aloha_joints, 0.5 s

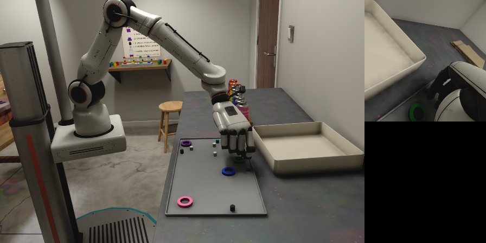R joints 31 28 104 -68 44 85, 551 -414 27, 0 -3 -100, 9 -100 3, 29, tips 23 31 155, 23 102 156, 9 62 105, -14 57 94, -30 55 85. Torso joints 481. Base. Camera 141 -1244 517, 23 90 -36, 96 -27 -6
[0.540, 0.481, 1.812, -1.180, 0.766, 1.489, 0.21, 0.023, 0.031, 0.155, 0.023, 0.102, 0.156, 0.009, 0.062, 0.105, -0.014, 0.057, 0.094, -0.030, 0.055, 0.085, 0.481, 0.000, 0.000, 0.000]

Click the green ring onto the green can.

[0.536, 0.489, 1.815, -1.202, 0.762, 1.517, 0.21, 0.023, 0.031, 0.155, 0.023, 0.102, 0.156, 0.009, 0.062, 0.105, -0.014, 0.057, 0.094, -0.030, 0.055, 0.085, 0.481, 0.000, 0.000, 0.000]
